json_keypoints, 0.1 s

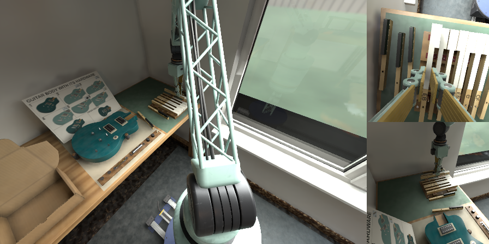R 616 -583 939, 0 0 -100, 0 100 0, 12. Base. Camera 28 145 1577, 42 -56 -72, -80 -60 0
{"arm": {"points": [616.5, -583.9, 1059.0, 616.4, -599.3, 939.0, 616.5, -567.7, 939.1]}, "base": [0.0, 0.0, 0.000]}

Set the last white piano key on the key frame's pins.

{"arm": {"points": [618.5, -584.9, 1057.9, 617.0, -594.3, 937.9, 617.1, -574.3, 938.0]}}
